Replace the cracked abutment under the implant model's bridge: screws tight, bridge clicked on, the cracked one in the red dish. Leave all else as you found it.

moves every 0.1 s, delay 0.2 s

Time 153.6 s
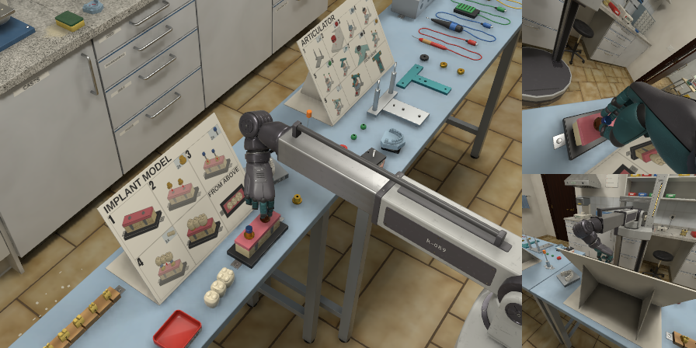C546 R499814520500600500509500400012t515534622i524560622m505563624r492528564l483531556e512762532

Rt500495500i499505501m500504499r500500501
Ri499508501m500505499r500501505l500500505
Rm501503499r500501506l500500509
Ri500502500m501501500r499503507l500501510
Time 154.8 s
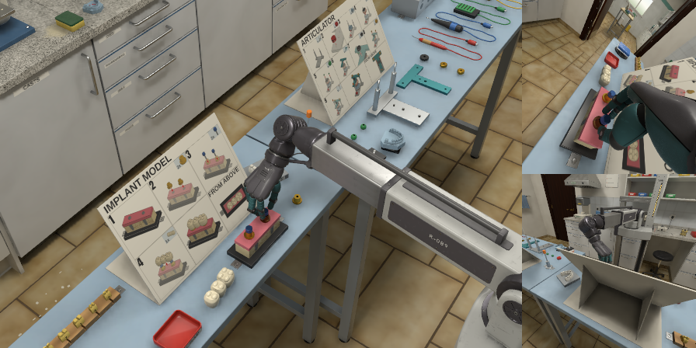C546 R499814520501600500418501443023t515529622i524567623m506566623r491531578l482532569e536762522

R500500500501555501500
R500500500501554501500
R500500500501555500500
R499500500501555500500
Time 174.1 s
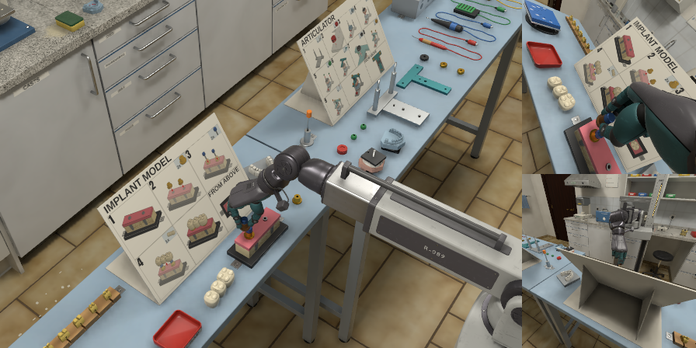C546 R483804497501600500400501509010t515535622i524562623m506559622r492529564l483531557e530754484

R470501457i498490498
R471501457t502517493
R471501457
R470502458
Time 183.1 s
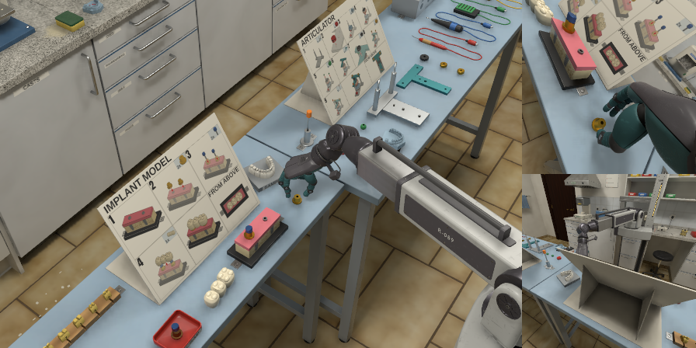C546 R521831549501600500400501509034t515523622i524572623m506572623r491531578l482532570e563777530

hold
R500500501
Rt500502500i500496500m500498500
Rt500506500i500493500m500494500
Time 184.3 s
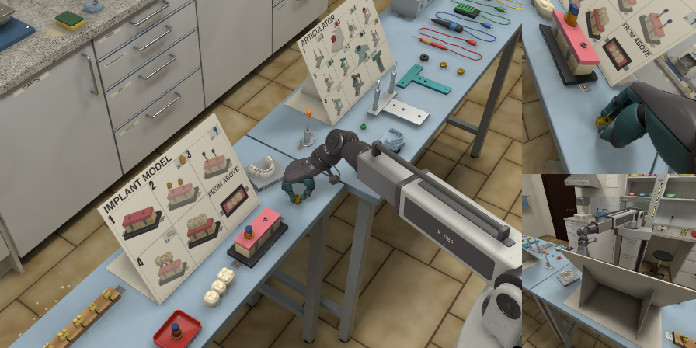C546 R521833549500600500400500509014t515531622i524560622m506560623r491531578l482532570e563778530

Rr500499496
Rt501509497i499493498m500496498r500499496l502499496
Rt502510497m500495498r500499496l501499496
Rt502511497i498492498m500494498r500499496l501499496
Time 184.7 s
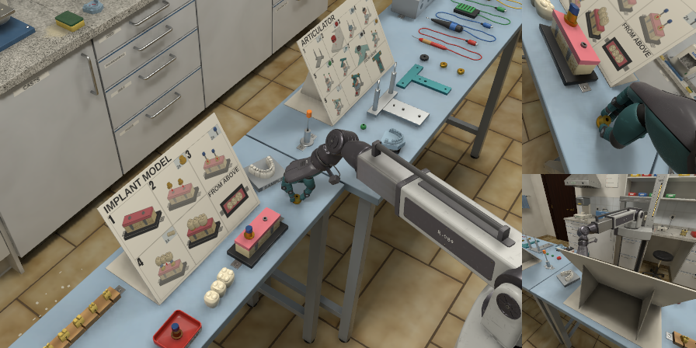C546 R521833549500600500400500509012t514533621i524559622m506560622r492530574l483531565e563778530

Rr500499496l501499496
Rr500499496l501500497
R499496500t502512496m500496498r500499496l500500497
R499490500m500496499r500499496
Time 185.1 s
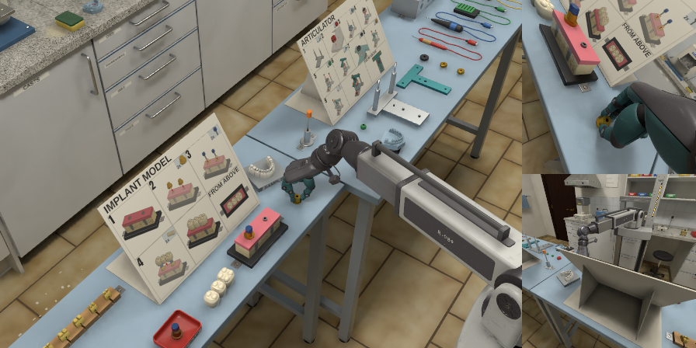C546 R521833549500600500400500509011t514532622i524558622m506558622r492529570l484530560e563778530

R500480500
R500471500t503512496i499494499r500500497l500501499
R499461500500501500500
R497456498500502500500t503513495m499495498r500500497
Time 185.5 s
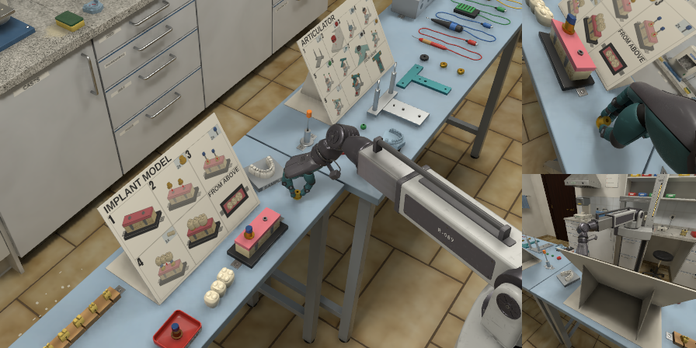C546 R521824549500600500400500509011t514533622i524558622m506559623r492528566l483530558e563771530

R491458489500503500500t503514495i498493498r500501498
R483465478500503500500t503516494i498492498m500494497r500501498l501500500
R475479468500502500500t503517494i498491498m500493497r500501498
R470493463499502500500i498490497
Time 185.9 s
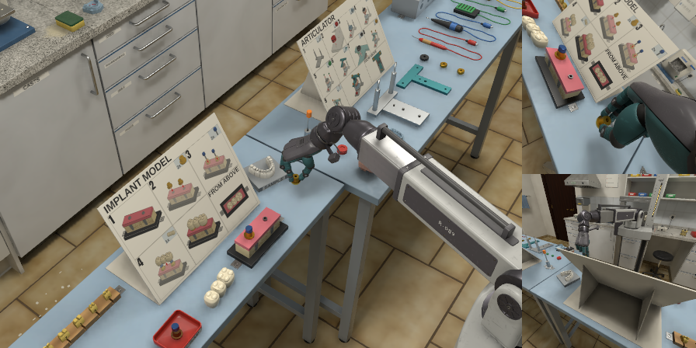C546 R517806544500600500401500513010t514533621i524559622m506558622r492529565l483531557e560756524

R468499461499502500500
R469500463500502500500
R474503469500502501500
R480506476
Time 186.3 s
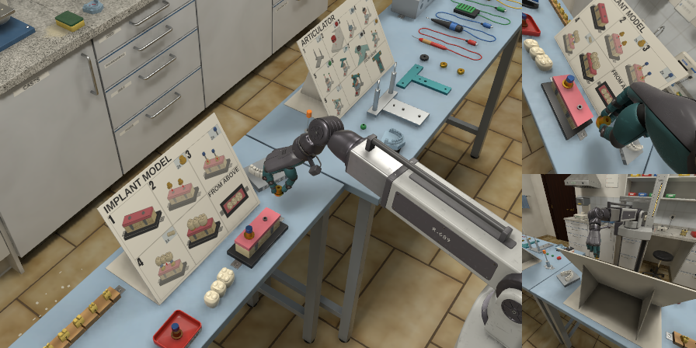C546 R504804527501600500401501517010t514533621i524559622m506558622r492529564l483531556e549754509

R489509487t503514495i498492498m500495498
R496510496t503511496i499493498m500496498
hold
R500502501
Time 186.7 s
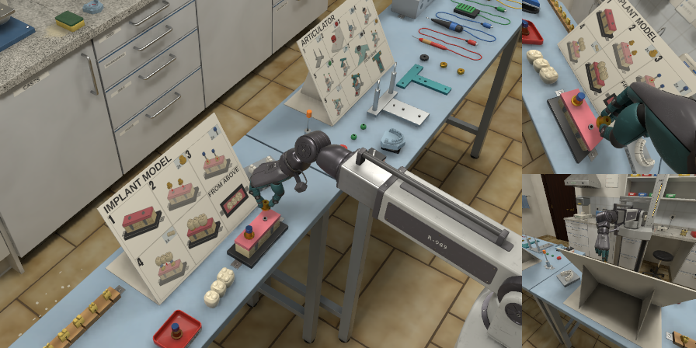C546 R499808520500600500402500518010t515533622i524559622m506558622r492529564l483531556e545758503

hold
hold
hold
R500505500
R499510500
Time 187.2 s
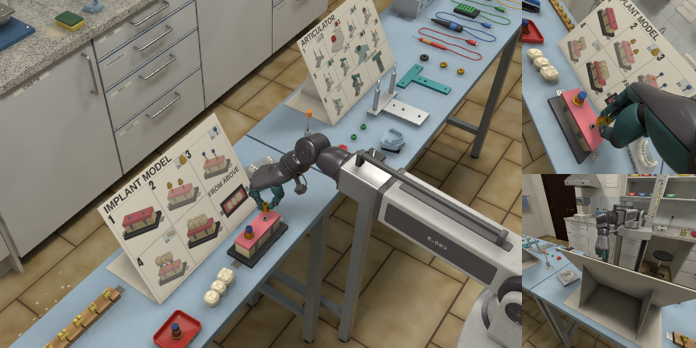C546 R499808520500600500402500517011t515533622i524558622m506558622r492529564l483531556e545758503

R499514500t502513495i498493498
R499517500
R500515501i498492498
R500510501500501500500
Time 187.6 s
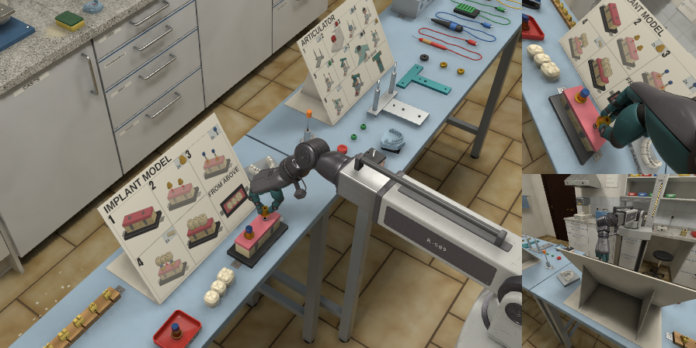C546 R499814520500600500402500517011t515533621i524559622m506559622r492529564l483531556e545763503

R500508501
R500506500
R500503501
hold
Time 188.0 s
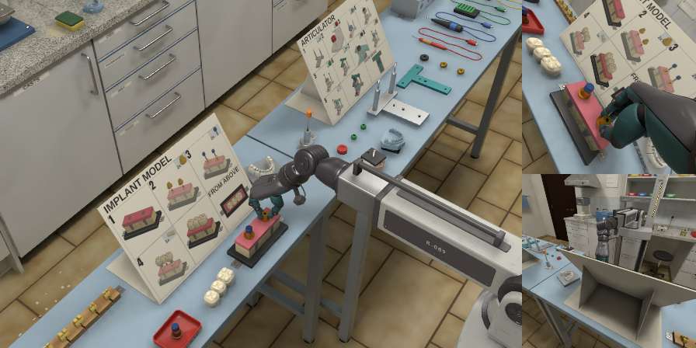C546 R499818520500600500402500518010t514533621i524558622m506559622r492529564l483531556e545766503

Rt504515495i498492498m500495498
Rt504517494i498491497m500494498
Rt503513495i498493498m500496498
Rt501504499i499497500m500499500r500500499
Rt500499500i500499500m500501500r500500501
Ri501500500r499500500
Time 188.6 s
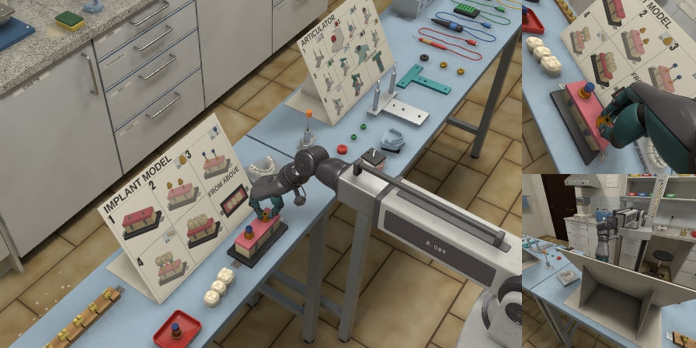C546 R499818520500600500402500518011t515533621i524559622m506559622r492529564l483531556e545766503

Rt500499500i500501500m500501500r500500499
Rt500499500m500502500r500500499
Rt500497499i499503500m500504500
Rt500494500i500509501m500509501r500500503l500500503
Ri500509500m500508500r499501507l499500505
Rt501497501i500506500m500505501r499501505l499501510
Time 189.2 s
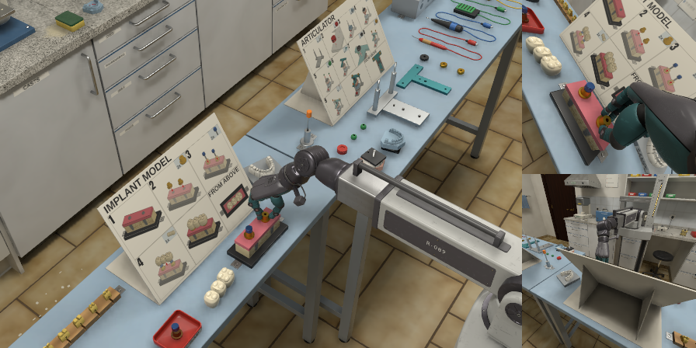C546 R499818520500600500402500518018t514529621i524562623m506562622r492529565l483531557e545766503

Rt501500500i500502499m500502500r499500503l500500506
Rr500502507l500501505
Rt500501500
R500496500r500501503
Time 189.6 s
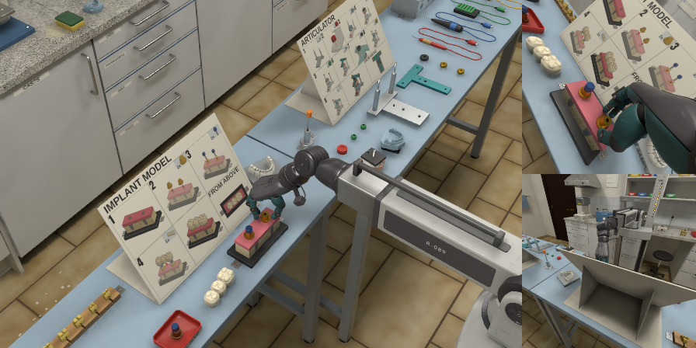C546 R499818520500600500402500518029t515526622i524570623m506569623r492529572l482531564e545766503

R500490500r500500502l500501504
R499480500
R496474496500499500500t500498500i500501500m500502500
R487481482
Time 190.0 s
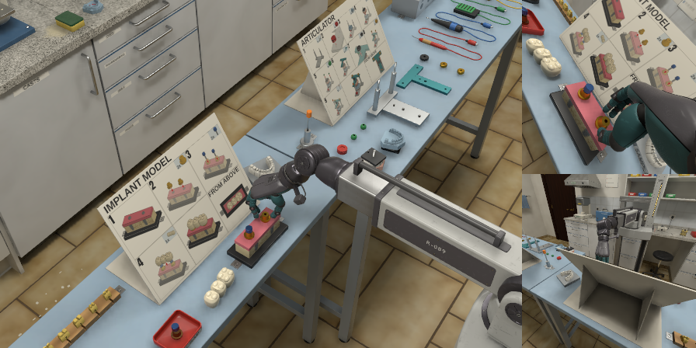C546 R499815520500600500402500518028t515526622i524570622m506569623r492531578l482532569e545762502

R477493467500499499500l500500501
R471499459500498499500
R470501458499498500500
R471501458
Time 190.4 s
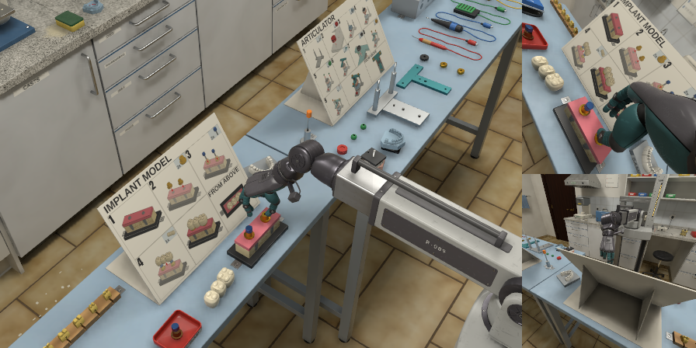C546 R492808510501600501401501517031t515524622i524570622m506571623r492531578l482532570e538758492

R471501458500499501500
R471501458500498501500
R471501458
R470500459499499500500
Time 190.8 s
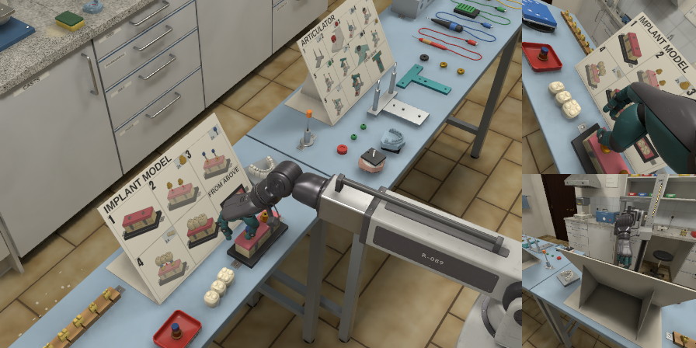C546 R479809491501600501401500515032t515524622i524571622m506571623r492531578l482532570e527758477

R470500459499498500500
R471501458
R471501458
R471500458500498501500
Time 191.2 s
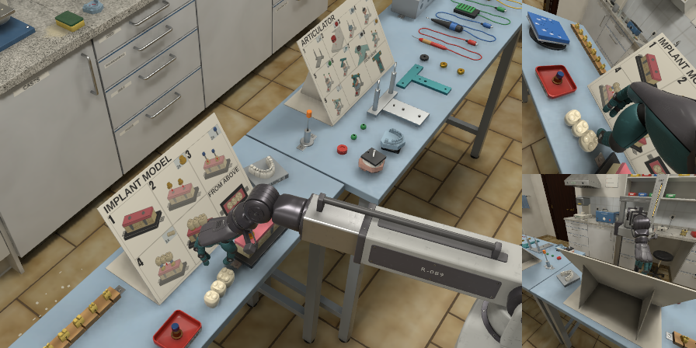C546 R466809472501600500401501512032t515524622i524571622m506571623r492531578l482532570e515758463

R471501459
R472504460
R474508463499499500500
R482517474
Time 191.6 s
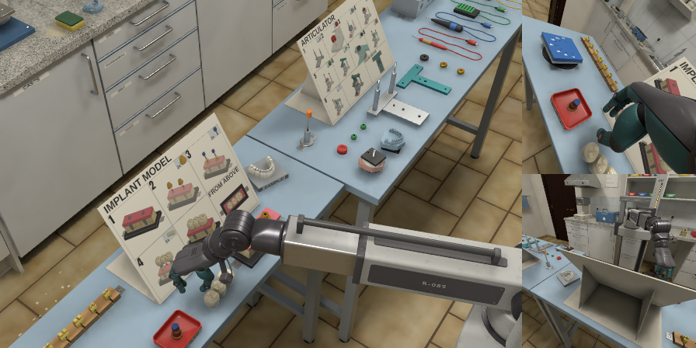C546 R453810453501600501401500511032t515524622i524571622m506571623r492531578l482532570e504759448

R490524486
R496520495
R499513500
R500506501
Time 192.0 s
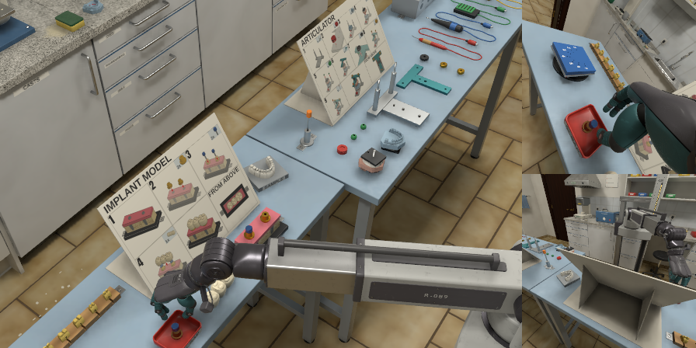C546 R446817443501600500400501510032t515524622i524571622m506571623r492531579l482532570e498766441

hold
hold
hold
hold
hold
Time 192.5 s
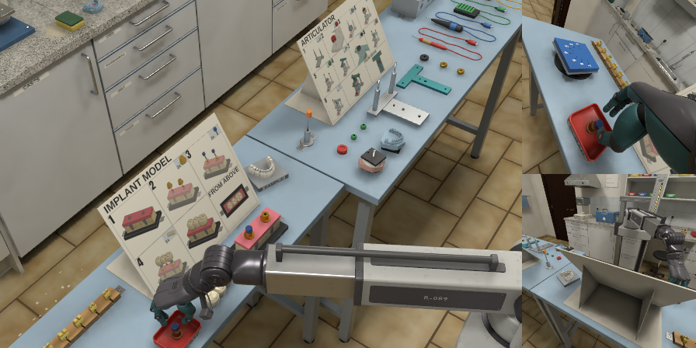C546 R446820442501600500400501510032t515524622i524571622m506571623r492531579l482532570e498767441

hold
R501500502
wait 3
R499503502
R498507503
R498512503
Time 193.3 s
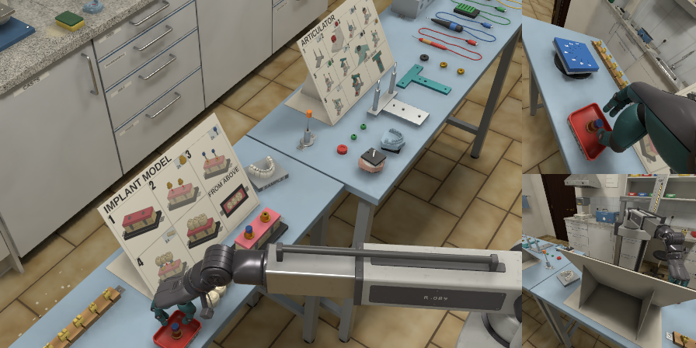C546 R446820443501600500400501510032t515524622i524571622m506571623r492531579l482532570e498768442

R499516502
R499513502
R500508501
R501505501
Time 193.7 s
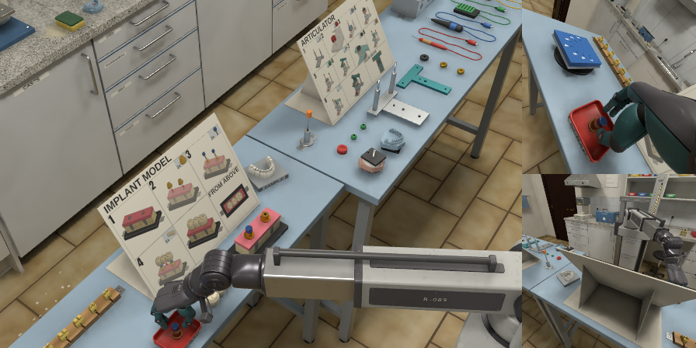C546 R445826443501600500400501510032t515524622i524571622m506571623r492531579l482532570e497773442

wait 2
Rt500501500i500501500m500499500
Rt500505500i500498500m500496500
hold
Rt500504500m500496500
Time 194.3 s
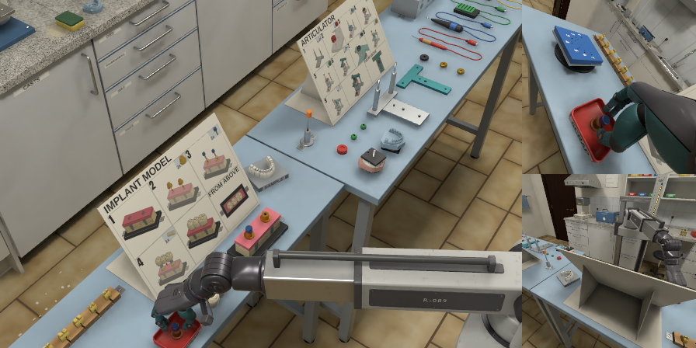C546 R446827443501600500400501510031t515525622i524571622m506570623r492531579l482532570e498774442

Rt500504500i500498500m500496500
Rm500496500
Rt500503500i500498500m500496500
Rt500504500m500496500
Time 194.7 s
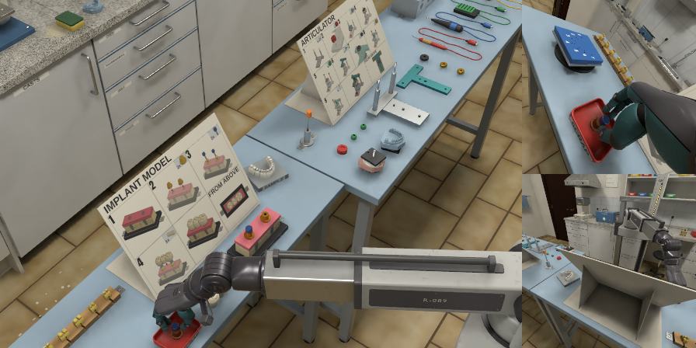C546 R446827443501600500400501510021t515531622i524568622m506565623r492531579l482532570e498774442

Ri500498500m500496500
Rt500504500m500496500
Rt500503500i500498500m500497500
Rt500499500i500498500
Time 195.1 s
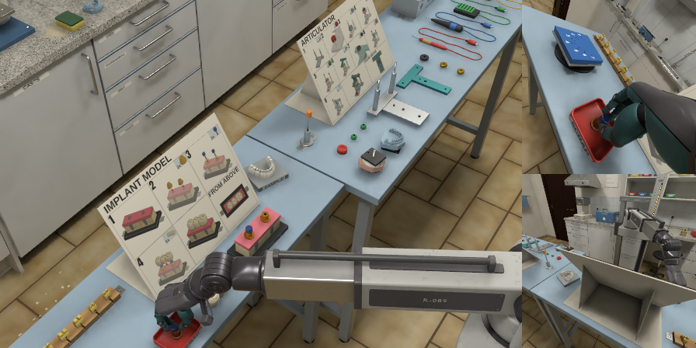C546 R446827443501600500400501510013t515535622i524566622m506560623r492531579l482532570e498774442

Ri500497500m500500501
Rt500505498i499501500m500498499r500500499
Rt501511497i499500500m500496498r500499496l501499497
Rt501509497
